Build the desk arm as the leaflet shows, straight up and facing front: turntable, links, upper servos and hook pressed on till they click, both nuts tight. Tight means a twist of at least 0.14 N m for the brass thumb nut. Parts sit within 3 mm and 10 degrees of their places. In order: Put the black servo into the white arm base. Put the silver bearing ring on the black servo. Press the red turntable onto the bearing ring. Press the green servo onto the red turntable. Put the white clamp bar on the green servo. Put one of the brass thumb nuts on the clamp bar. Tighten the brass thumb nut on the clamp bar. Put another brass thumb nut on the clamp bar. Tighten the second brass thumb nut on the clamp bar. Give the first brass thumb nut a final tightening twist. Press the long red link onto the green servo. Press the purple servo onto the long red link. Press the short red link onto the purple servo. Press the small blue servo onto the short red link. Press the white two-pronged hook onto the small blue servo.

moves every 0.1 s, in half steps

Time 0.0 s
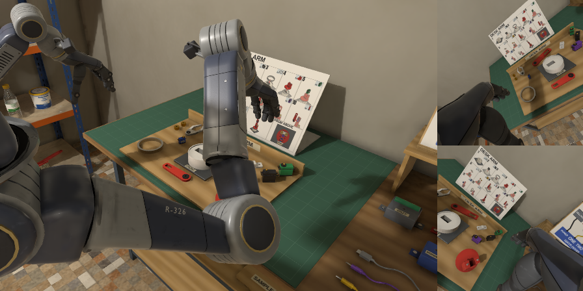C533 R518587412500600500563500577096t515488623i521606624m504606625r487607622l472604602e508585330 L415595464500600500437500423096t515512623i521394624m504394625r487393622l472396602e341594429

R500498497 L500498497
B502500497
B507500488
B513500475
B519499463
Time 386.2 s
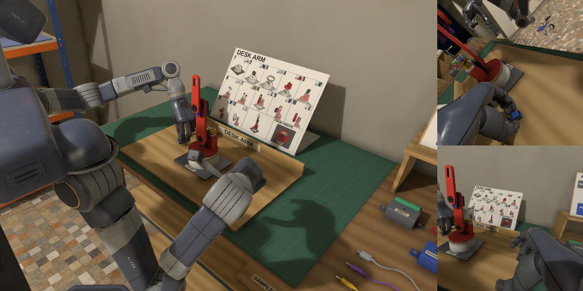C533 R513625408481579558567468567045t515506624i515588625m506544574r491540566l478539559e473662355 L472653503500600500452500588016t515469625i524438626m506438625r490460566l479461559e390621512

Lt500494500i500506500m500505500
Lt500494500i500506500m500505500
Lt500500499i500503500m500506500
Lt500495498i499503498m500502498r500500499
Lt501490497i499504498m500503498r500500497l500500498
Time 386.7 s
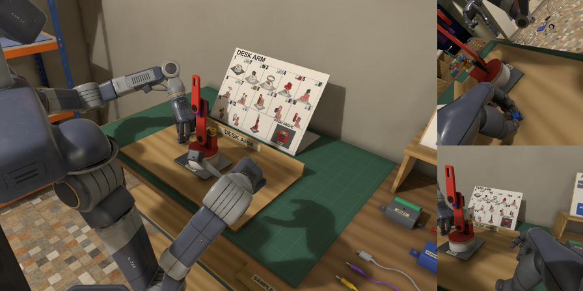C533 R513625408481579558567468567045t515506624i515588625m506544574r491540566l478539559e473662355 L472653503500600500452500588009t515467625i524443626m506443626r490460566l479461559e390621512

Lt501485496i499505498m500503498l500500497
Lm500504498r500500497
Li499507498m499506497r500500497l501500497
Lt501488496r500500497
Lr500500497l501499498
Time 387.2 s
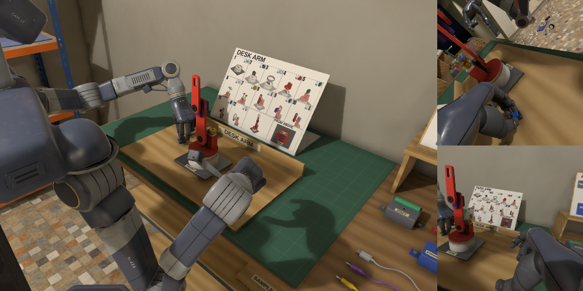C533 R513625408481579558567468567045t515506624i515588625m506544574r491540566l478539559e473662355 L472653503500600500452500588007t515465625i524443626m506442625r490460561l479461555e390621512

Lr500500497l500500498
Rt511507501i501509499m500500505r500500502
Rt541528496i503526493m498511532r499500517l501499506 Lr500499497l500500498
Rt555552480i507540484m497554551r496527548l497508530
Rt541570462i508539479m498597528r493578546l487545543
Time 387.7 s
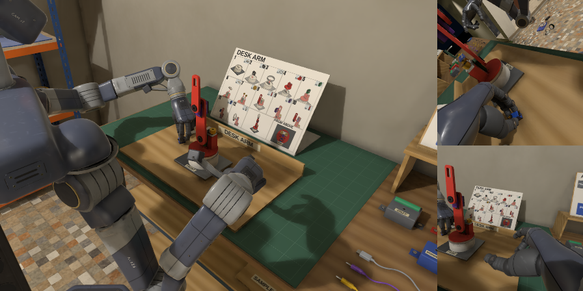C533 R513625408481579558567468567040t566543614i520621615m503575623r488551604l480541581e473662355 L472653503500600500452500588008t515465624i524443626m506442625r490459557l479460552e390621512

Rt501572453i508528480m500595492r493597514l477575523 Lr499499499l500499499
Rt484549467r496575483l484572495
Rt487520486i502505495m501511492r500524488l495532489
Rt497500501i497490510m500492507r500503497l501508493 Lr500498499l500499499
Rt497485511i491461526m499452521r501475514l501495503
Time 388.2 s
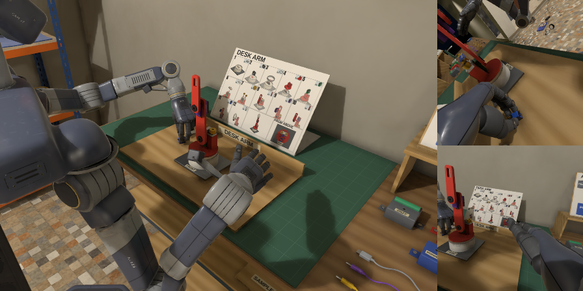C533 R513625408481579558567468567024t560600577i524635606m504642613r483636606l460615592e473662355 L472653503500600500452500588008t515465624i524443626m506442625r490458556l478459551e390621512

Rt488472513i491428527m500411499r503433510l506465512
Rt476460507i495423513m502413466r506410476l515430495
Rt468458495i499450501m503448452r506432452l516433466
Rt477470493i501479497m502485469r503473455l505462460
Rt486485496i500495499r501496479l505492476
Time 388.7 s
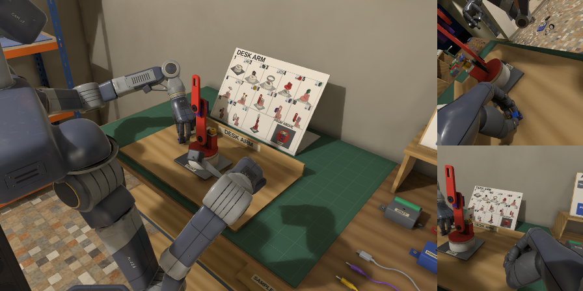C533 R513625408481579558567468567000t526548582i516554626m506544579r490540571l476538566e473662355 L472653503500600500452500588008t515465624i524443626m506442625r490457556l478459551e390621512

Rt495497496m500499494r500500492l503500491
R501500498498500499500t497498499i500497499r500500497
R514508496491506495500t498498499i501497499l501501497 L497494500
R531516492481512489500i501496499 L497486500
R548520483467518483500 L498480499
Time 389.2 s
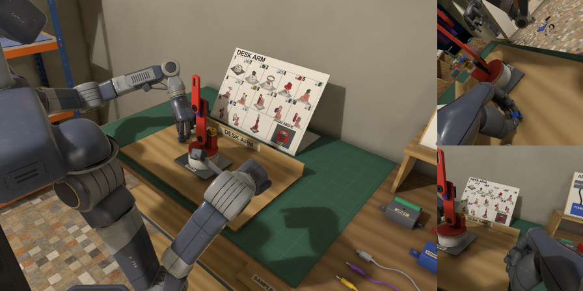C533 R519628407489586550569471566000t521545581i517549625m506543574r490540566l478539560e474662354 L472651503501600500452500588008t515465624i524443626m506442625r490457556l478459551e391620512

R563524475457524479500 L498470496501500498500
R568522469454526477500 L495444490506500490500
R566514462454526474500 L494420482514500480500
R564504455454526474500 L492418467522498468500e463492516
R564498452454526474500 L489426451526498460500e451506514
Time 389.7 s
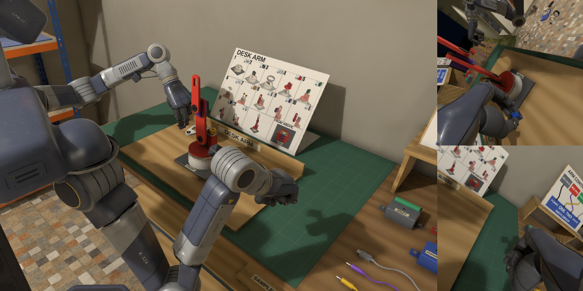C533 R539633395517598508579482558000t521545581i518548625m506543574r490540566l478539560e482655350 L472633498519597513451498587007t515465624i524443626m506442625r490457556l478459551e386617514

R561488452452526473500 L489434441529498454500e454510511
R557480451454524471500 L492440438529498454500i498508497m500505498
R554470452454524471500e525466477 L491444437529498454500
R550462450454524471500e525462477 L491444437529498454500
R544452454455524470500e526462482 L491444437529500454500
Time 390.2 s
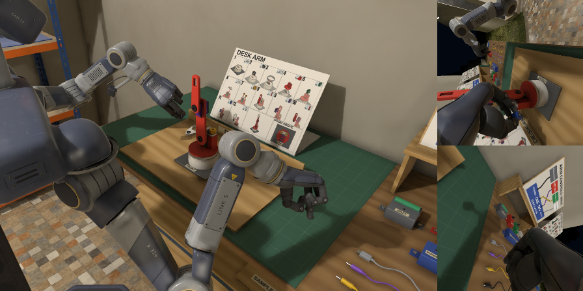C533 R555625379537583460587483546000t521545581i518548625m506543574r490540566l478539560e490645344 L471616482557572539448495585007t515465624i523443626m506442625r490457556l478459551e376620516

R538446459456522468500e524462487 L492446438529500454500
R533438465456522468500e524460487 L493446437529500454500
R529430469456522468500 L495446438529500454500
R522424477456520468500 L495446438527500452500
R514420483456520465500 L496446439527500452500
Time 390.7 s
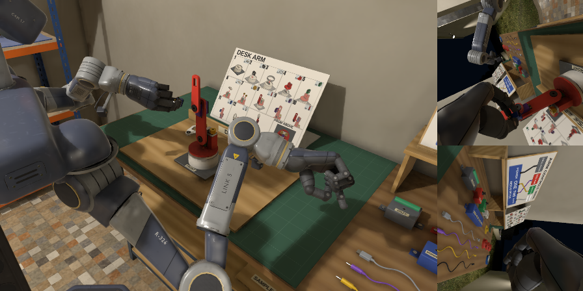C533 R564605370545545423589473536000t521545581i518548625m506543574r490540566l478539560e497634341 L471599465580527553446496584007t515465624i523443626m506442625r490457556l478459551e380621515

R506416490456520465500 L498444443529500454500
R500412497459520465500e524446497 L501446449529498454500
R492410509457518464500e524444499 L513454469522498461500
R487410518459516462500e521448502 L525464492516500475500
R480412527459516462500e522446508 L527480512508500488500
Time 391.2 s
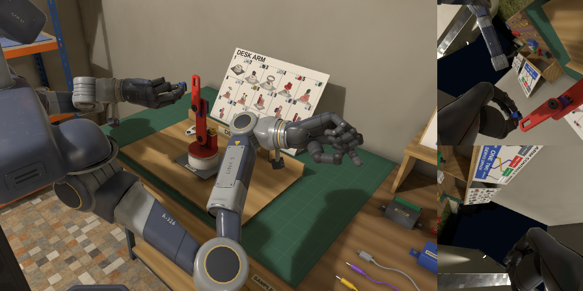C533 R563579371537495407583457535000t521545581i518548625m506543574r490540566l478539560e503620340 L476586457582489555444497583007t515465624i523443626m506442625r490457556l478459551e390624511

R473414535459516462500 L520494520
R467418542460516461500 L510498513501500498500
R461422549461514459500
R454428558461512459500 L497498500
R448434564461512459500e513472522
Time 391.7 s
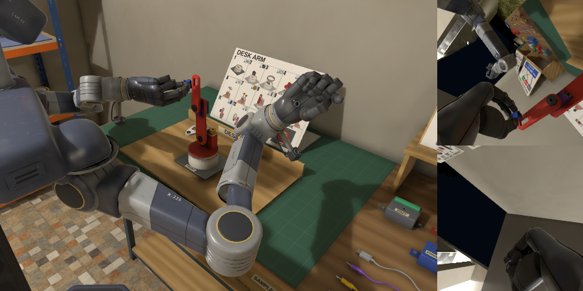C533 R552555385513451414569442544000t521545581i518548625m506543574r490540566l478539560e508606344 L478586459582488555444497583007t515465624i523443626m506442625r490457556l478459551e389624511

R446442570461512459500e512476523
R444452576461512459500e512464526
R440462580462510458500e512456523
R437470580462508458500e509458526
R436480582462508458500e506456524
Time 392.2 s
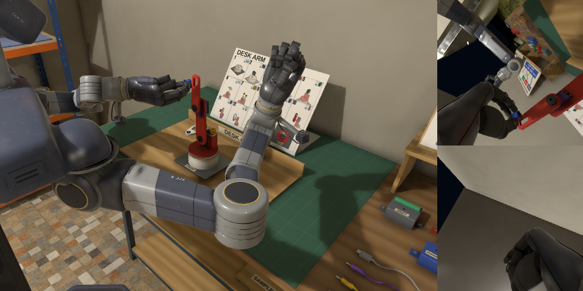C533 R535544408480424438549437560000t521545581i518548625m506543574r490540566l478539560e511596351 L478585459582488555444497583007t515465624i523443626m506442625r490457556l478459551e388624511

R436490585464508456500e507456532
R436500585464508456500e506462534
R437510583465508457500e503462531
R440520583465508457500
R440528583464506456500e502478528
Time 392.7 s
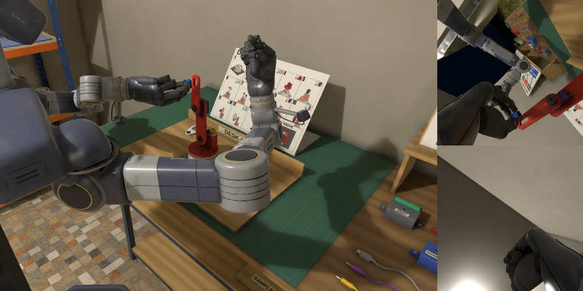C533 R517547433444424467529445578000t521545581i518548625m506543574r490540566l478539560e512585359 L478585459582488555444497583007t515465624i523443626m506442625r490457556l478459551e389624511

R443538580464506456500e502488523
R448548577464506456500e502492523
R455558572462506455500e502494523
R462564567464506453500e502494523
R468568562464506453500e502494523
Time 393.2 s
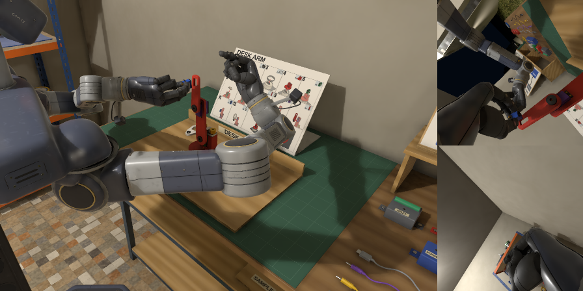C533 R504564455415448494514466593000t521545581i518548625m506543574r490540566l478539560e512583365 L478585459582488555444497583007t515465624i523443626m506442625r490457556l478459551e389624511

R475574557465506455500e500494521
R483578551465506455500e500496521
R491578545465506455500e500496518
R498568533470506459500e500496516
R502556523476506467500e500494513 Lt503488496
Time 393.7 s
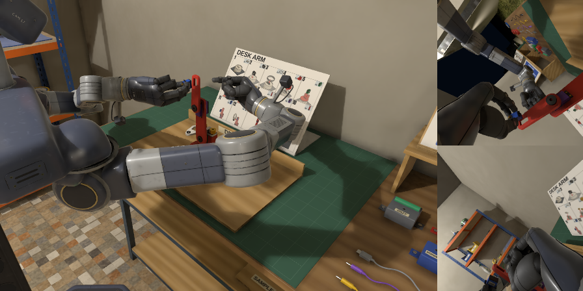C533 R501586467401487509510492599000t521545581i518548625m506543574r490540566l478539560e513581370 L478586459582488555444497583007t515465624i523443626m506442625r490457556l478459551e389624511

R504540514484504476500e499496510
R504526508489502482500e501502508
R499512504
hold
hold
hold
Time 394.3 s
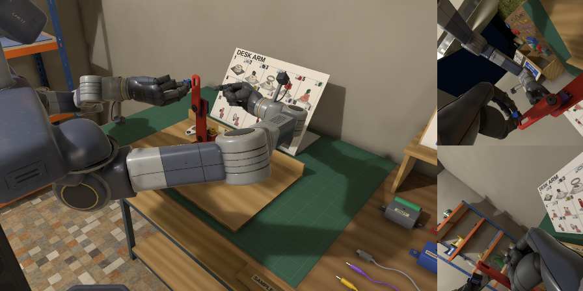C533 R502591469401498511511498599000t521545581i518548625m506543574r490540566l478539560e513581372 L478586459582488555444497583008t516465624i523443626m506442625r490457556l478459551e389624511

R476500498498500499500e500506487 L504500508499508502500
R453500497e501510474 L511500518497516503500
R450496497e501512474 L510498516496512502500
R457496498e500508482 L505498510
R470498495e499504486 L500502506499498502500
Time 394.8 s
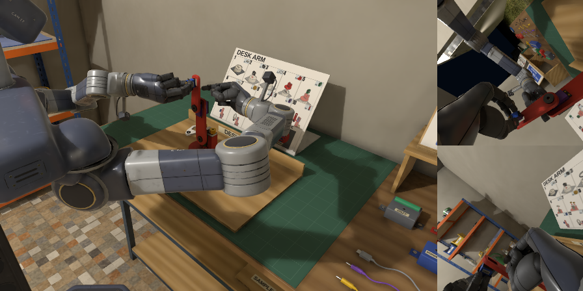C533 R493591469401498511511499599000t521545581i518548625m506543574r490540566l478539560e513583366 L481586462587490549451499587008t516465624i523443626m506442625r490457556l478459551e383623514

R480498496e501508493 L497504503499494502500
R488498498 L498500499496488505500
L504496495494482510500
L507494495492478512500
L507494495491478511500
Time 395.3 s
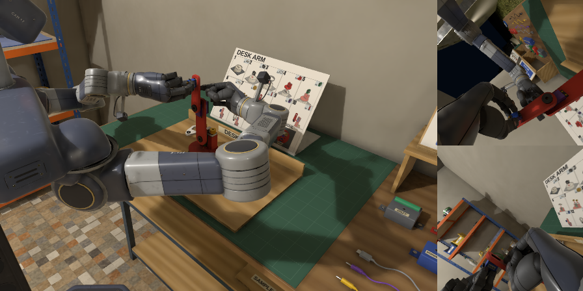C533 R490591469401498511511499599000t521545581i518548625m506543574r490540566l478539560e513584364 L482586462580498560440498580007t515465624i523443626m506442625r490457556l478459551e392619511

L504496498493486505500
hold
L500498503
L502498504
hold
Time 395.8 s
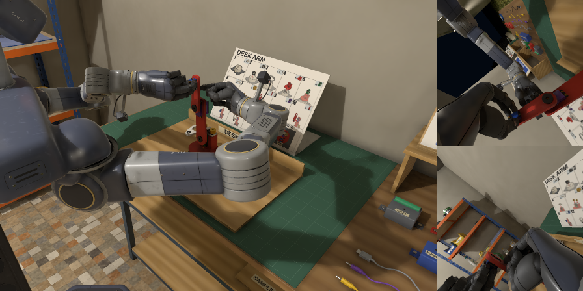C533 R490591469401498511511499599000t521545581i518548625m506543574r490540566l478539560e513584365 L483585463576502565435499576008t516465624i523443626m506442625r490457556l478459551e397617509

hold
hold
L500498500
L502498501503502500500t501491497i499505498m500504498
Lt500497499i500502499m500501499
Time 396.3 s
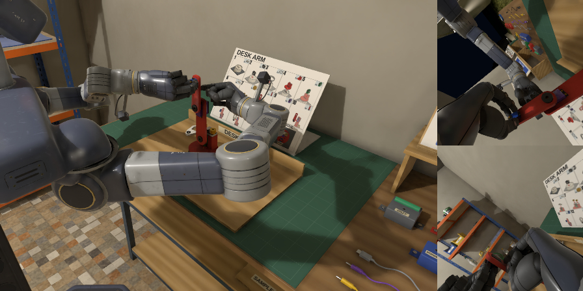C533 R490591469401498511511499599000t521545581i518548625m506543574r490540566l478539560e513584364 L484585463576501564436498576008t515466624i523443626m506442625r490457556l478459551e397617510

Lt500501500i500499500m500499500
Lt500502500i500498500m500498500
Lt500503500i500497500m500497500
Lt500504500i500496500m500496500
Lt500504500i500493500m500494500r500502504l500501503
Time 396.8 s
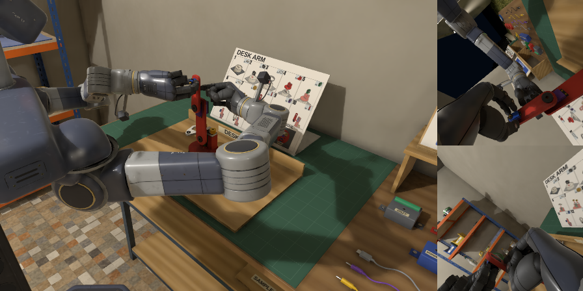C533 R490591469401498511511499599000t521545581i518548625m506543574r490540566l478539560e513584364 L484585463577501564436498577017t515470625i524439626m506438625r490457556l478459551e397617510

Li500495500m500496500r500501503
Lr500502507l501502506
Lr500500504l501501503
Lr500500504
Lr500500502l500500502
Lr500500502
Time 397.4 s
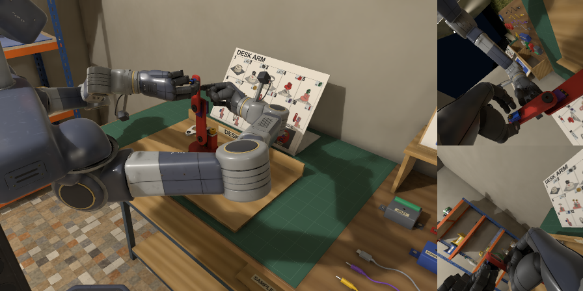C533 R490591469401498511511499599000t521545581i518548625m506543574r490540566l478539560e513584364 L484585463576501564436498576022t515472624i524435626m506435625r490459564l478461557e397617510

Lr500500502
L494500498l500500502
L483500486r500501501
L476500472501498498500
L496504468503490500500
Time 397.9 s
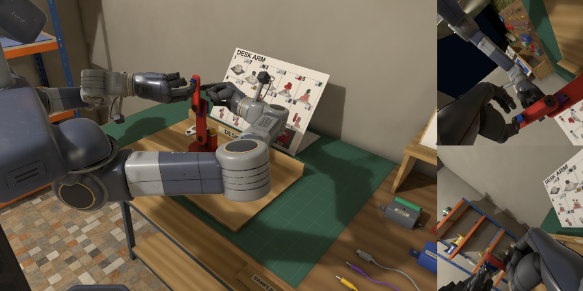C533 R490591469401498511511499599000t521545581i518548625m506543574r490540566l478539560e513584364 L481586459576500566434498576022t515472624i524435626m506435625r490460566l478461559e399617509

L520510470503482500500l501500500
L520508483502486501500
L508502496
hold
hold
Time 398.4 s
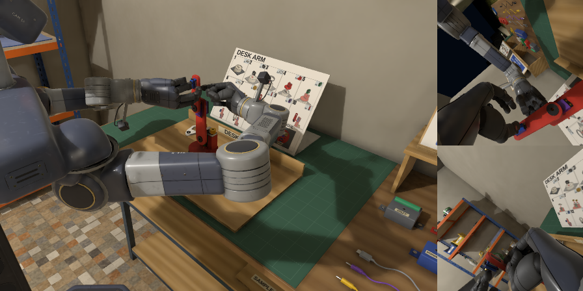C533 R490591469401498511511499599000t521545581i518548625m506543574r490540566l478539560e513584365 L484587457570500571429497570022t515472624i524435626m506435625r490460566l479461559e407615504

hold
hold
R498500499501500498500 L500500503500500497500
Re499494504 L502500507
R496498499 L504498508
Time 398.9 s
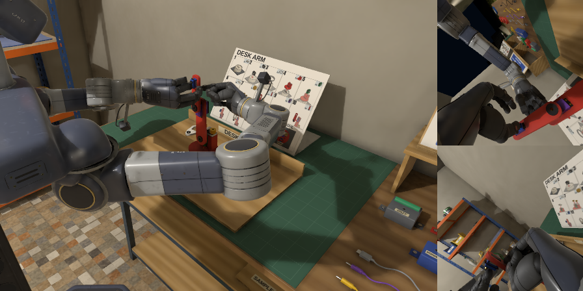C533 R491591468401499511511498599000t521545581i518548625m506543574r490540566l478539560e512583365 L485587457570500571429498570022t515472624i524435626m506435625r490460566l479461559e407616504

R494498498e501508498 L506498508
R492498494 L505498507
R491498492 L502500504
R487498491 L500500506
R484498491
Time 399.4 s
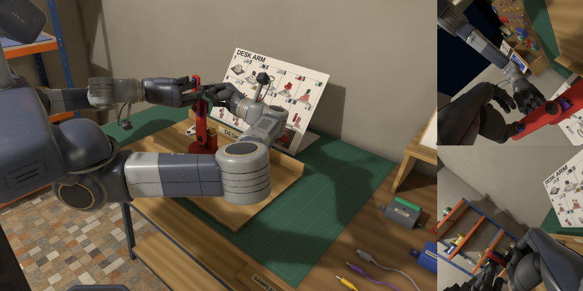C533 R490591467401498512512498599000t521545581i517552626m506543574r490540566l478539560e512584363 L486587458570499571429498570023t515473624i524435626m506435625r490460566l479461559e406616504

R482498490i500496499 L502498507t500499500
R479498488 L504498508
R476500488 L505498510
R473500488i501490497e501512490 L507498511t500498500
Ri502487496
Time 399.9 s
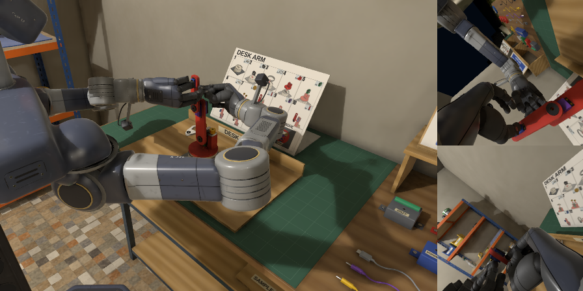C533 R489591466401498514514498599000t521545581i516557627m506543574r490540566l478539560e512584360 L486587458570499571429498570025t515474625i524435626m506435625r490460566l479461559e406616504

Ri502485496 Lt499496499
Ri503484495 Lt499495499
Ri503483495
R475500492i502486495 Lt500495500
Ri502486495
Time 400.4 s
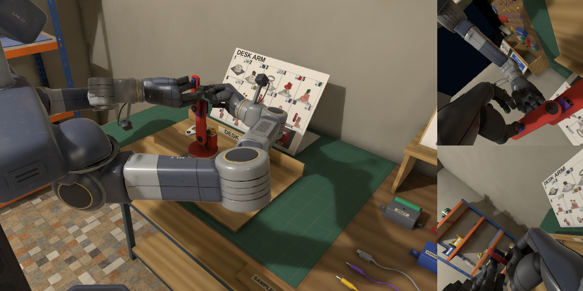C533 R490591466401498514514498599000t521545581i516555627m506543574r490540566l478539560e512585360 L486587458570500572428498570022t515472624i524435626m506435625r490460566l479461559e406616504

Ri503483494
R483500501i503480493 L505500510
R491500511e502490525 L504500508
R497496513e502490528 L500500506
R502494513i498489495e502494525 L498498506t501501501
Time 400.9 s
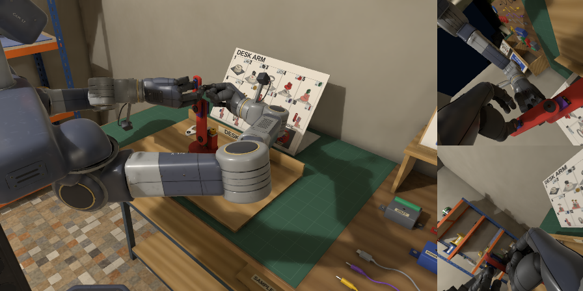C533 R491592468401499512512498599000t521544580i522542623m506543574r490540566l478539560e512584364 L486587458570500572428498570017t514467624i524435626m506435625r490460566l479461559e407616504

R512496508i498490495e502496520 L493498499t501503501
R519498503e501498517 L489500491t501503501
R527498499i499502501e502496520 L483500483t500503500
R534500500i499506502e500498518 L475498476
R537500503i499506502e501496527 L469498471
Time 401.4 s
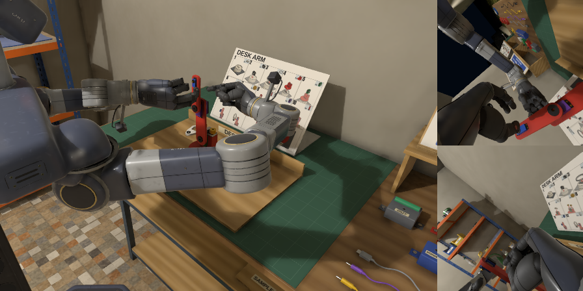C533 R499592469401499511511498599000t521544581i518544623m506543574r490540566l478539560e513582368 L482587454570500571429498570021t515471624i524435626m506435625r490460566l479461559e408615503

R534500503e499492528 L469498474
R518498500e500494521 L480498483
R503498500i500501501
R497498500
hold
hold
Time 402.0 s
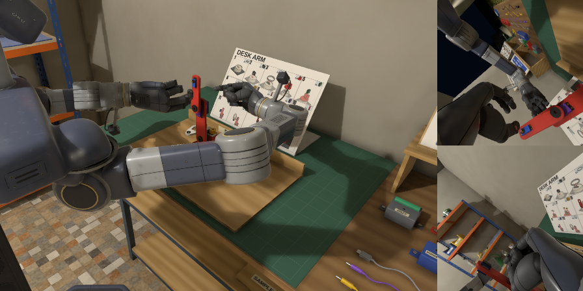C533 R503592469401499511511498599000t521544581i517548624m506543574r490540566l478539560e512581372 L479587451570500571429498570022t515471624i524435626m506435625r490460566l479461559e411615501

B499503493
B498509482
B496516469
B495521458
B494526447
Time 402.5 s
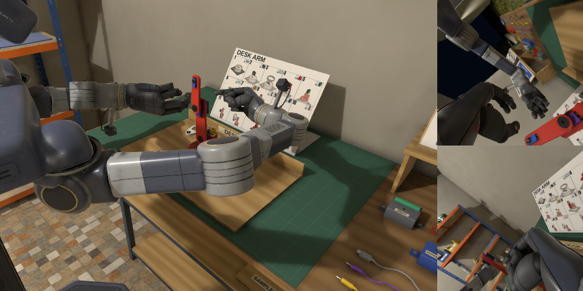C533 R503591460402499522522498598000t521544581i517548624m506543574r490540566l478539560e504581364 L478587445578499563437498578022t515471624i524435626m506435625r490460566l479461559e414615502

B494531439
L497500500 B493534433
B493535428
B493536426
B493537427
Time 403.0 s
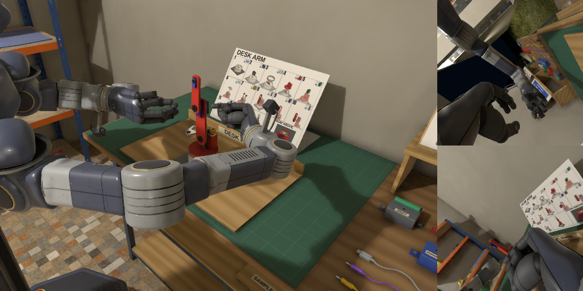C533 R500591438412499547547498588000t521544581i517548624m506543574r490540566l478539560e477581346 L472587430592499540460498592022t515471624i524435626m506435625r490460566l479461559e426615502

B493535430
B493532435
B494529442
B494525450
B495519461
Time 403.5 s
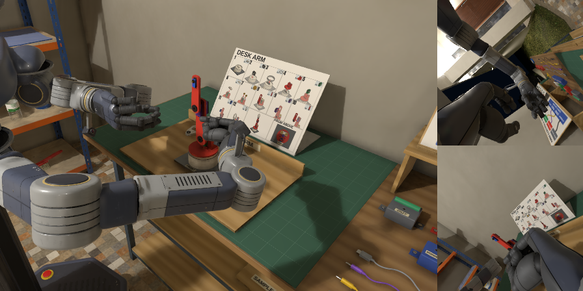C533 R493592421425499566566498575000t521544581i517548624m506543574r490540566l478539560e448581336 L464587420598500518482498598022t515471624i524435626m506435625r490460566l479461559e436615500

B497513473
B499507486
hold
hold
hold
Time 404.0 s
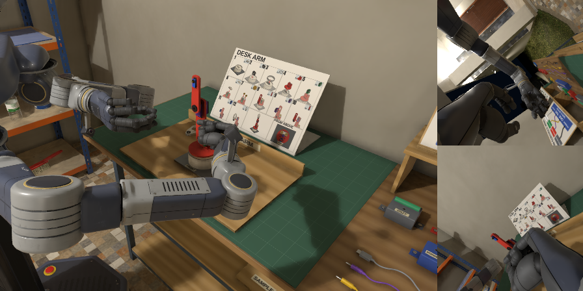C533 R492592418427498569569498573000t521544581i517548624m506543574r490540566l478539560e441581335 L463587418599500515485498599022t515471624i524435626m506435625r490460566l479461559e438615499

hold
hold
hold
hold
R490478497512500502500 L503512518505494510500t500499500i500501500
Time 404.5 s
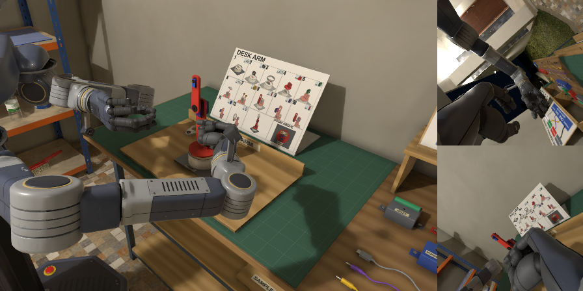C533 R492591418427498569569497573000t521544581i517548624m506543574r490540566l478539560e441581335 L463588419599500515485497599022t515471624i524435626m506435625r490460566l479461559e438615499

R481454489527498505500e492508488 L509528542512488520500t501495499i500503499m500502499
R473430477540498508500e489508482 L511542564518484531500t500498500i500502500m500502500
R469414466549498510500e482518474 L511552583523478541500t500496499i500502499
R469410456555498510500 L509554591528476545500t500494498i499503499m500503499r500500498l500500498
R472412447555498510500 L505552590531478544500t500501500i500500501m500501500r500500501l500500501e493490530
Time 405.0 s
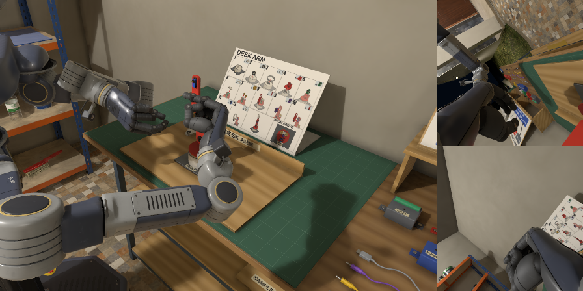C533 R485569409428464559569472567000t521544581i517548624m506543574r490540566l478539560e437585328 L466602440589528536473469591012t515465623i523439624m506438624r490460565l479461558e436614506

R474416438552498510500 L500546589532478546500t500503501i500499501r500500501l500500501e492462546
R474422431552498510500 L496542591531478547500m500499501e486436559
R474428426553498508500e480554478 L492536590527482549500e477430567
R477434422552498510500e480558480 L490530589523484551500e473432563
R477440415552496510500e491532489 L489524585520486554500e466434558
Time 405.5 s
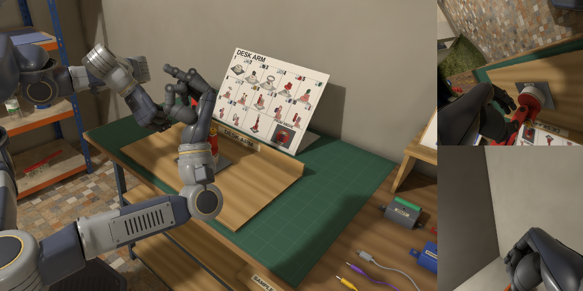C533 R479547387432434531571449548000t521544581i517548624m506543574r490540566l478539560e430597320 L464613466562550560482435573017t515469624i523437626m506437625r490460566l479461560e431599522

R478448411550498509500e480544486 L490520580515490557500e462436554
R478456408549498510500 L493516576506494558500e457442550
R479462404549496510500 L496514573499496557500e457446542
R479470401550496509500 L501512569489496556500e460458534
R480478399550496509500 L510510569480498554500e465470528
